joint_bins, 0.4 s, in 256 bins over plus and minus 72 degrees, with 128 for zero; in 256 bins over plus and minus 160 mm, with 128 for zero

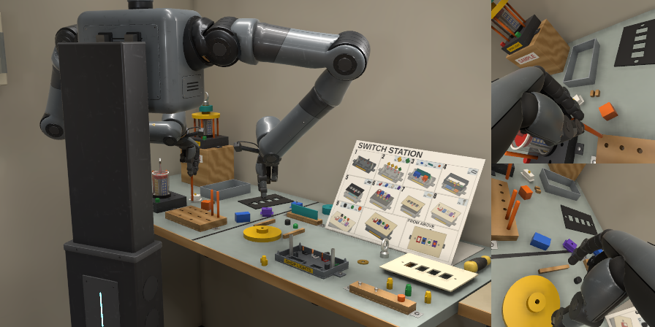R joints 21 88 -87 132 -22 -36 94, 341 -209 142, 0 0 -100, 93 37 0, 46, tips 16 4 123, 27 88 125, 6 44 75, -13 40 66. L joints 12 39 -60 118 -8 -80 82, 448 100 150, 1 -1 -100, -98 -20 -1, 0, tips 17 -38 124, 24 -53 125, 6 -53 124, -13 -40 62. Torso joints 895. Base. Camera -1151 -834 581, 89 41 -21, 42 -91 -1

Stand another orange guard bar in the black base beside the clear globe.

128 128 128 128 128 128 128 122 128 128 128 128 128 128 128 128 128 128 128 128 127 142 142 126 141 140 124 2 128 128 128 128 128 128 128 128 128 128 127 127 127 128 128 128
